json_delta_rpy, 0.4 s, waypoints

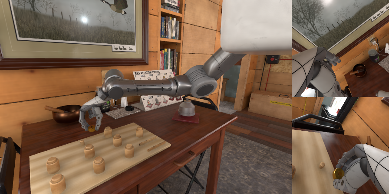R 618 145 67, 0 0 -100, 75 66 0, 26, tips 15 30 134, 26 71 135, 6 72 135, -11 45 61. L 647 193 603, 0 0 -100, -100 0 0, 104, tips 9 10 133, 25 -112 135, 7 -113 135, -11 -113 131. Camera 25 315 351, 76 -60 -25, -62 -79 0

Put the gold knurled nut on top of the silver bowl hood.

{"right": {"position": {"x": -9.0, "y": -53.8, "z": 46.3}, "rotation": {"roll": 0.0, "pitch": 0.0, "yaw": 9.4}, "grip": 0.10, "thumb": {"thumb_x": 1.7, "thumb_y": 20.1, "thumb_z": -5.6}, "index": {"index_x": -1.3, "index_y": -10.7, "index_z": -2.8}, "middle": {"middle_x": -0.1, "middle_y": -10.2, "middle_z": -3.9}, "ring": {"ring_x": 0.0, "ring_y": 0.8, "ring_z": -0.4}}, "left": {"position": {"x": 0.1, "y": 0.0, "z": -0.1}, "rotation": {"roll": 0.1, "pitch": -0.1, "yaw": 0.0}}}
